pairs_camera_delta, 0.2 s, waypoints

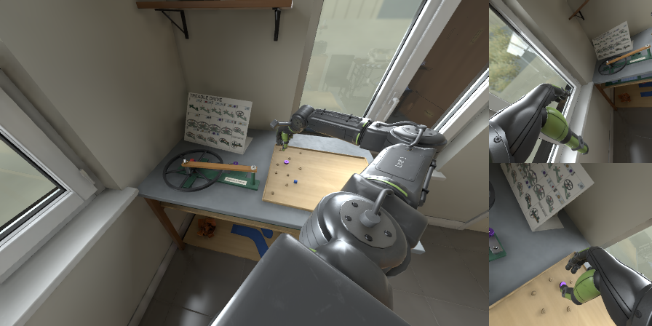R 180 -82 780, 2 75 66, -19 -64 74, 32, tips 16 25 124, 23 71 125, 6 72 125, -10 40 66, -21 39 59. L -319 195 -40, -10 56 82, 35 79 -49, 96, tips 15 12 123, 21 -106 124, 4 -106 125, -13 -107 122, -28 -104 102. Base. Head -48 42. Camera 617, 0 -74 -67

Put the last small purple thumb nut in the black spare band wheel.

R: position x=+26 y=+2 z=+31 rotation rx=+0.7 ry=+3.1 rz=+2.7 grip=-10 thumb thumb_x=+0 thumb_y=+4 thumb_z=-1 index index_x=+0 index_y=-2 index_z=+0 middle middle_x=+0 middle_y=-2 middle_z=+0 ring ring_x=+0 ring_y=+0 ring_z=+0 little little_x=+0 little_y=+0 little_z=+0 | L: position x=+0 y=+0 z=+0
